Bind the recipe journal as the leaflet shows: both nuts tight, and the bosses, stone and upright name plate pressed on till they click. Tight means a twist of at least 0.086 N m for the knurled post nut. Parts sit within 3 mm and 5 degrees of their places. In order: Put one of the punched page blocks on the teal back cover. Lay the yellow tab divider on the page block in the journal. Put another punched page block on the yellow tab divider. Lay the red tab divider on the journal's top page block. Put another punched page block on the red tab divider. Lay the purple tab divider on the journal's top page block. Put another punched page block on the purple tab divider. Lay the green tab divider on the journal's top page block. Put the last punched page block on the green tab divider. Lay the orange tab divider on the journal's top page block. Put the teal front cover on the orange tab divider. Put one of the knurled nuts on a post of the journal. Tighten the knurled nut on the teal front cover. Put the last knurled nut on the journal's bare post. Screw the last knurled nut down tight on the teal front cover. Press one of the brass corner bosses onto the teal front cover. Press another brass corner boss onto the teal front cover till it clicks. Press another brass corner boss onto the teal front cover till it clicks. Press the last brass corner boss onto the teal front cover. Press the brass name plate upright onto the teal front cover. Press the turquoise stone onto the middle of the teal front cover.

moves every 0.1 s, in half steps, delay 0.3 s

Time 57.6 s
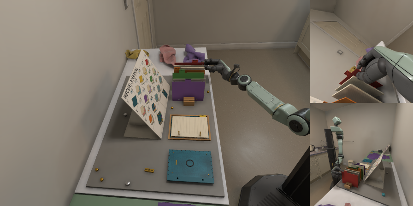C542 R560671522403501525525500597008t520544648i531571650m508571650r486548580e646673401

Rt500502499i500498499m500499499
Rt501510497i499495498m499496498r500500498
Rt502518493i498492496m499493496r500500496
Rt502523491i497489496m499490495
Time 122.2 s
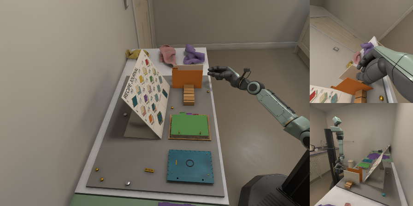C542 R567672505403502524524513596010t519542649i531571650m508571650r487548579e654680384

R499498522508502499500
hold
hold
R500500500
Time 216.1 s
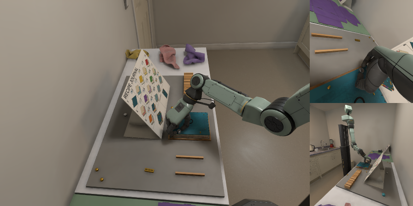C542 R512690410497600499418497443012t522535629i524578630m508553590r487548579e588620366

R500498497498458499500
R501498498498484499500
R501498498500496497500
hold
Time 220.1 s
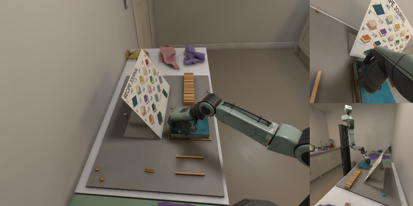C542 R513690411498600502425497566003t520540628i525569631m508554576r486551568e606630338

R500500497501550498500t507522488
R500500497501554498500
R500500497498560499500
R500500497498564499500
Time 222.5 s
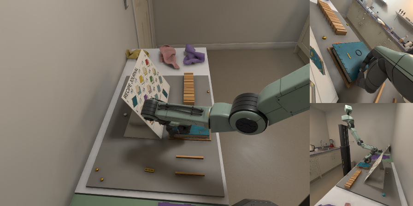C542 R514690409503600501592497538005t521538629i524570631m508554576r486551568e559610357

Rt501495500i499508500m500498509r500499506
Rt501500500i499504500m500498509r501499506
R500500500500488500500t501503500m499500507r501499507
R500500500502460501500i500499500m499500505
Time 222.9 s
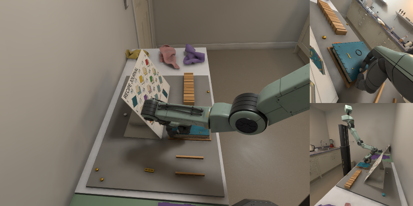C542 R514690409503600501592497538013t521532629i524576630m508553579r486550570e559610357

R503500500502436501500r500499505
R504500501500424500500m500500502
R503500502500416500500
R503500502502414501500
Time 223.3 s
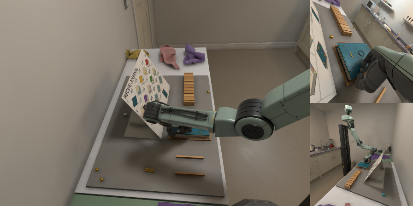C542 R513690409503600501583497556012t522534629i523579630m508552588r487549578e563613354

R503502502502416501500
R500500503502420501500
R499500502500428503500
R500500503500434503500
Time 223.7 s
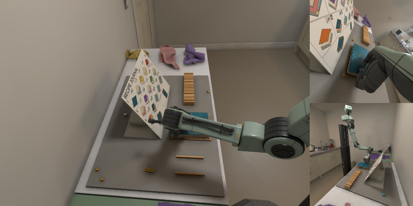C542 R514690410502600502534497594011t522535629i523578630m508552589r487549580e582624345

R502500501503456502500
R502500501503482502500
hold
hold
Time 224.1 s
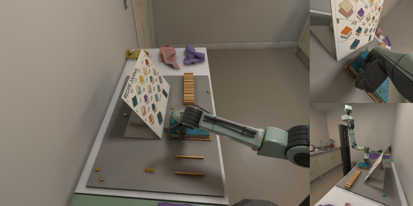C542 R514690410500600503482498598011t522535629i523578630m508552589r487549580e598629340

hold
hold
R498500499t500502500i500497500
Rt500504500i501495500
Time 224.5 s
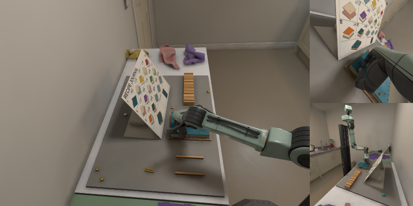C542 R514690410499600504478496598011t522535629i523578630m508552589r487549580e601629339

R498500499498500499500
R498500499498506499500t500503500i501495500
R500500500500530500500t500502500i500495500
R500500500500554500500i499500500
R500500497500566500500t500500499i500498499
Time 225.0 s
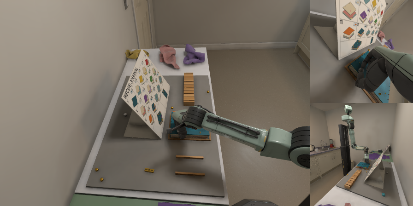C542 R513690410500600503478497598006t522538629i524574630m508552589r487549580e600629339

R500500497500576500500t501509495i502490494m500500498r500500497
R497500498498582499500t503517491i504482490m500500496r500500496
R497500498500584497500t503520489i504480488
R497498498500584497500m500500496r500500497
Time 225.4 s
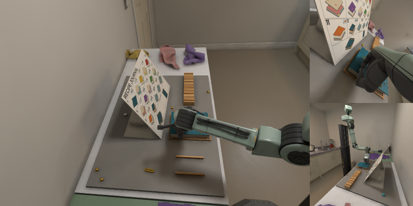C542 R514690410500600503513497599005t522538629i524573631m508552589r487549580e592627341

R496498499498580499500t504521490i499480489m500500496r500500497
R497498498498576499500t506521490i501479488r500500497
R500498497498558499500m500500496r500501497
R501500496498528499500t508521489m500500496r500501497
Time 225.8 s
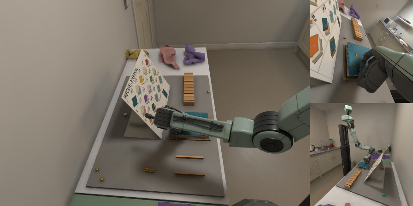C542 R513690409501600503569497572002t520540627i527570630m508552585r487549576e572619349

R502500497
Ri502479485m500500497r500501497
hold
Rt505511495i500488493r500500499
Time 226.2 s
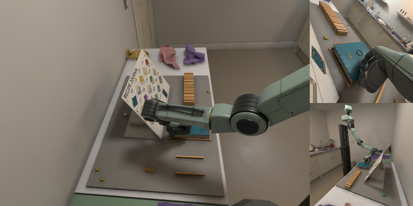C542 R513690409503600502592497539001t517541628i526570631m508552580r487549572e560610357

Rt501500500i500499500m500500501r500499502
Rt500499500i501500500
Ri501501500
Rt500499500i500502500m500500501
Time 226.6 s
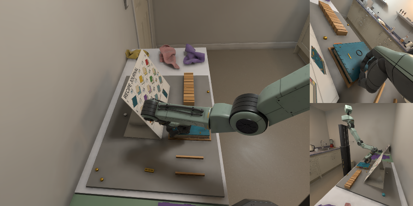C542 R513690409503600502592497539001t517541628i525570631m508552577r487550569e560610357

Rt500499500
Rt501495500i500505500m500500501
Rt503490501i499510499m500500505r500499504
Rt504490502i497509499m500500507r500499506
Rt503496500i497505499m500500508r500499507
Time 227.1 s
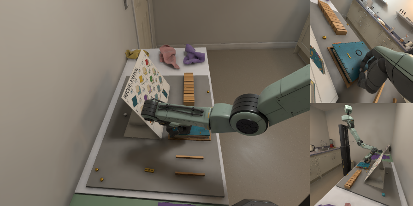C542 R513690409503600501592497538004t517539628i526572632m508552579r487549571e560610357

Rt502501500m500500506
Rr500500503
R499494502
R500484500t501501500
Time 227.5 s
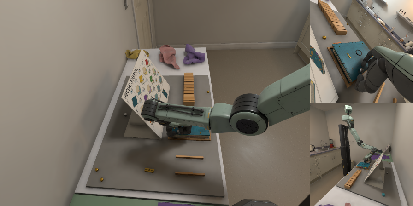C542 R513690409503600501592497538018t521529629i524582631m508552585r487548577e560610357

R500480500m500500501
R500482500
R500488500
R501494498
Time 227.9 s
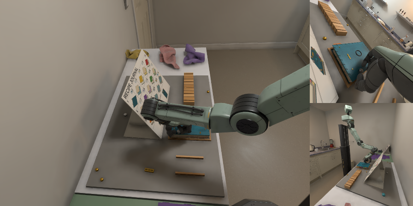C542 R513688409503600501592497538016t522531629i523581630m508552589r487548580e560610357

hold
R500500500
hold
R500498500500496500500
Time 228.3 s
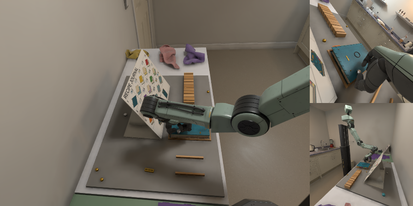C542 R513685409503600501592497538015t522532629i523581630m508552590r487548580e561611356

R500494497500488500500
R499488494500478500500
R499484494500470500500
R501482496500466500500
R499480494500466500500
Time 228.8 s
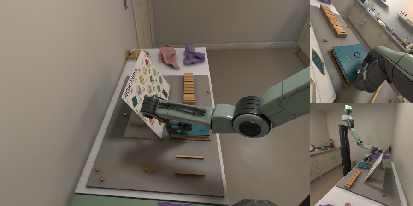C542 R513685409503600501591497542015t522532629i523581630m508552590r487548580e562612355

R500480493500466500500
R499482494500468500500
R499486494500472500500
R501490496500480500500
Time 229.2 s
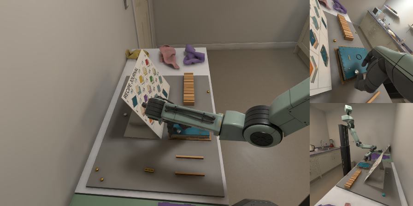C542 R513681407502600502577497563015t522532629i523581630m508552590r487548580e569618350

R500496497502488501500
hold
R500500500
hold
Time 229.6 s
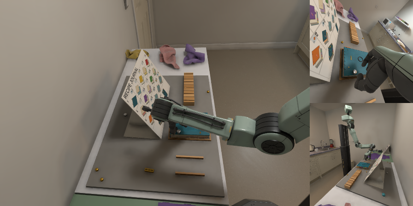C542 R513677406502600502562497578015t522532629i523581630m508552590r487548580e576621347

hold
Rt500499502i500501503m500500501
Rt501492510i499510512m499502513r500499506
Rt500477519i500526519m498514538r499503531
Rt499465517i502535515m498547555r498526557
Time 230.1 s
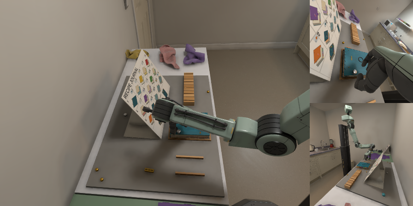C542 R513677406502600503561497579015t522532629i523581630m508552590r487548580e577622346

Rt498466509i505529506m498563546r496566558
Rt498478501m499553521r498568535
Rt498491499i503507499m500529503r500547509
Rt499496499i501504499m500515499r501520498
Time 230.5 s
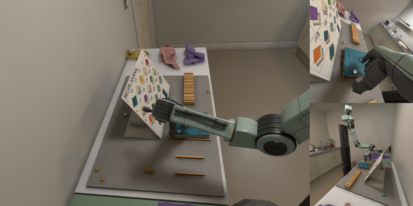C542 R513677406502600502561497579073t522504649i523614650m505578639r485558625e577622346

Rr500512498
Rt501498499i500501500
Rt501505501
Rt502515503r500501500
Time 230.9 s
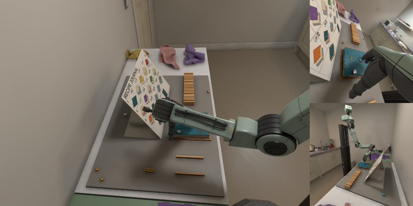C542 R513677406502600503561497579115t520488648i527625649m505623650r484620646e577622346

Rt500515503
Rt501515502
Rt501515501
Rt502515501
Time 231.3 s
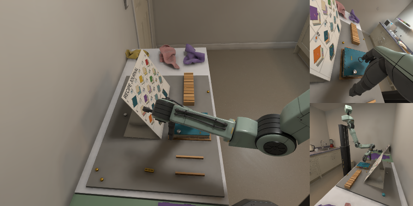C542 R513677406502600503561497579110t521496650i527626649m505625650r484627645e577622346

Rt502515500
Rt502515499
Rt502515499
Rt502515498
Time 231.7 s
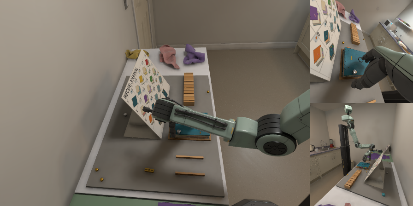C542 R513677406502600503561497579092t523514651i527625649m505625650r484627645e577622346

Rt502514497
Rt502514497
R502494504501498498500t502514496
R512476514504492498500t502514495
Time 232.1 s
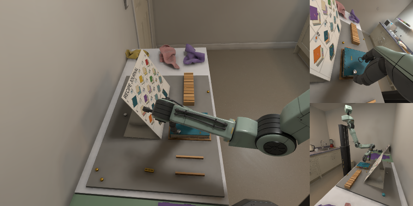C542 R513677406502600503561497579073t525533650i527625649m505625650r484627645e577622346

R526456525506484499500t502513495
R539440535510478500500t502513494
R547428544514474498500t501513494
R551426549517470498500t501512493
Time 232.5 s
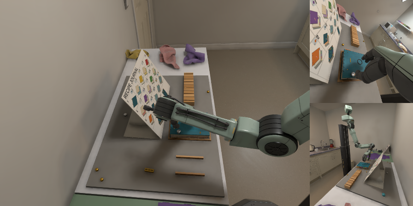C542 R515674408502600504557495582056t528550645i527625649m505625650r484626645e578622346

R551428552517470498500t502512493
R549428551517470498500t502512492
R549426551517468498500t502511492
R552426550517470498500t502511491
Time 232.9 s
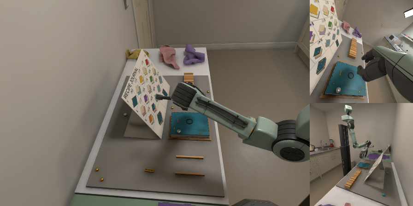C542 R525658419501599515539486591041t530565637i527625649m505625650r484626645e589626343

R554426552517470498500t502510491
R552426550517470498500t501510490
R552426550517470498500t492511493
R552426550517470498500t489511492
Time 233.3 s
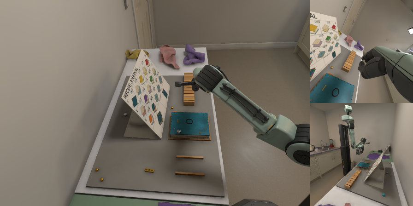C542 R536642430498597526516475595027t533579628i527625649m505625650r484626645e600629341

R552426550517470498500t489507495
R552426550517472498500t494502499
R551426549517472501500t498498502
R549430548516472499500t499498502
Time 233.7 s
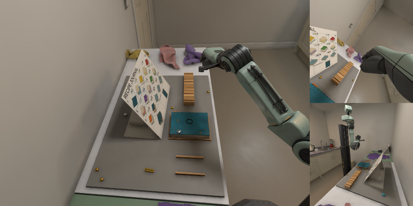C542 R547625442492593536493464593014t525592618i527625649m505625650r484626645e606630340

R544438544514476498500t499497502
R533452533511482499500t499498502
R521468519507488500500t500498502
R510486507
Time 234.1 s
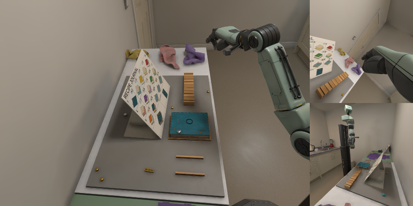C542 R558609453484589543473454584015t521591618i527625649m505625650r484626645e608629345

Rt500499501
Rt499499501
hold
hold
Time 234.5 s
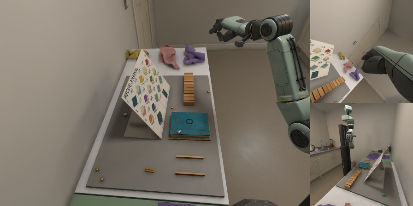C542 R562603457480587546466450580017t521589620i527625649m505625650r484626645e608628350

hold
R500502500
R500508500e500508500
R500516500t499500500e500518500
R500524500e499524502
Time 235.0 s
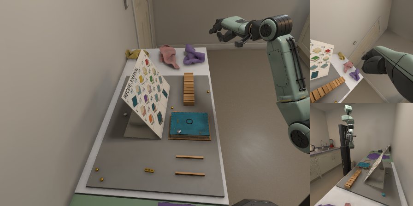C542 R561603457480587546467450580018t519588621i527625649m505625650r484626645e608628350

R500528500t499501500e499530502
R500536500e500536500
R500542500e501540498
R500548500t500500501e502542494
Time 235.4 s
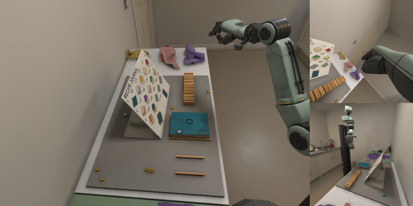C542 R561607457480587546467450580018t519588621i527625649m505625650r484626645e608632350

R500548500e502542494
R500544500e501542496
R500540500t499499501e500540500
R500538500e500540500
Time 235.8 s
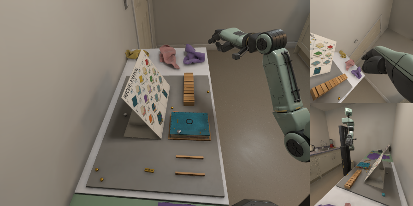C542 R561616457480587546467450580017t518589621i527625649m505625650r484626645e608640350

R500538500e500540500
R501540498e501540498
R501540498e500540500
R500540500t500501500e500540500
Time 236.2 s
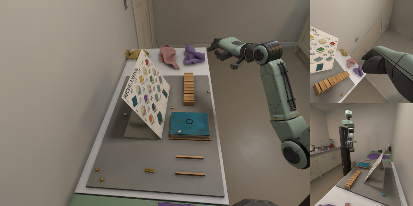C542 R561626457480587546467450580018t518588623i527625649m505625650r484626645e609649349

R500538500e499540502
R498540499e500540500
R500540500t500500501e500540500
R500540500e500540500
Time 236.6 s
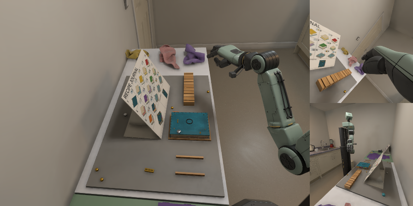C542 R562635457480587546467450580018t518588623i527625649m505625650r484626645e609658349

R500538500e499540502
R500540500t500499501e500540500
R500540500e500540500
R500538500e500540500
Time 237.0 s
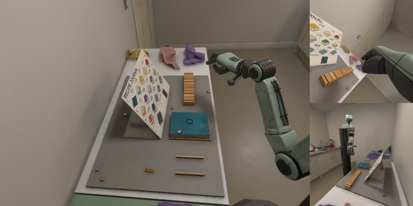C542 R561644457480587546467450580018t518589624i527625649m505625650r484626645e609667349

R500538500e499540502
R500540500t500501499e500540500
R500540500e500540500
R500540500e500540500
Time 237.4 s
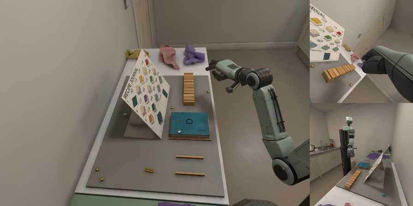C542 R561652457480587546467450580018t518588625i527625649m505625650r484626645e609676349

R500538500e500540500
R500538500e500540500
R500540500e500540500
R498540499e500540500
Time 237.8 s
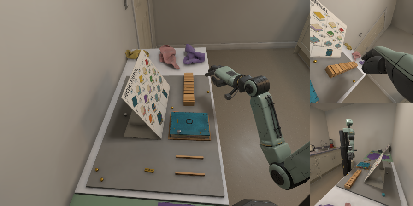C542 R561661457480587546467450580018t518588624i527625649m505625650r484626645e609685349

R498540499e500540500
R500538500e499540502
R501540498e500540500
R501540498e500540500
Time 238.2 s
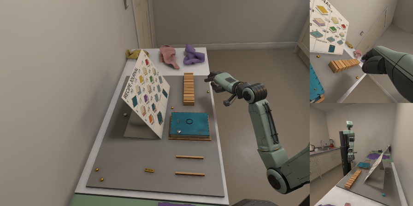C542 R561670457480587546467450580017t518589624i527625649m505625650r484626645e609694349

R500540500e500540500
R500540500e500540500
R500536500e499540504
R500530500e497540510
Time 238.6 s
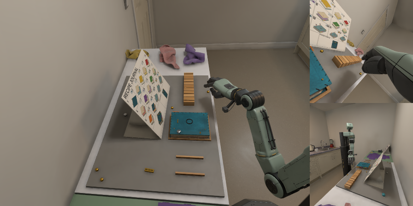C542 R561679457480587546467450580017t518589624i527625649m505625650r484626645e609703349

R500522500e497532508
R500514500e499518504
R500506500
hold
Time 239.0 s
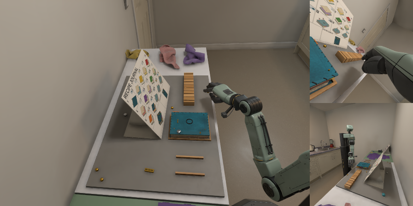C542 R561687457480587546467450580017t518589624i527625649m505625650r484626645e608712350

hold
hold
R491476508500496497500
R484450518499494494500
R476428524497492490500
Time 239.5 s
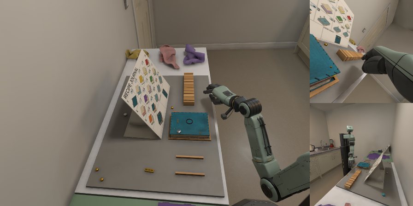C542 R561689457480587546467450580017t518589624i527625649m505625650r484626645e608714350

R469416527496490489500
R465408526496490489500
R460408525499490489500
R453410522499490489500
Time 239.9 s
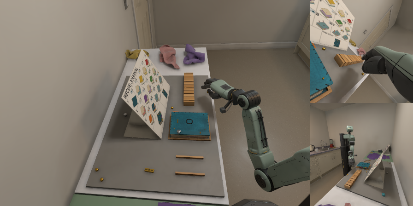C542 R558679460482588545461452579017t518589624i527625649m505625650r484626645e603710363

R445410518499490489500
R436414514500492487500
R430420509500492487500
R422426503501492488500
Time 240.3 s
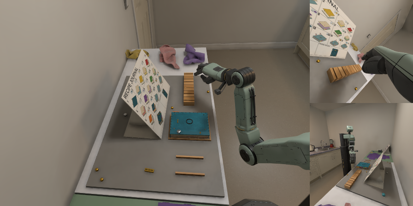C542 R549659466487590541451458576017t518589624i527625649m505625650r484626645e591697386

R417432499504492488500
R409442493504492488500
R405448489504494488500
R401456484506496489500
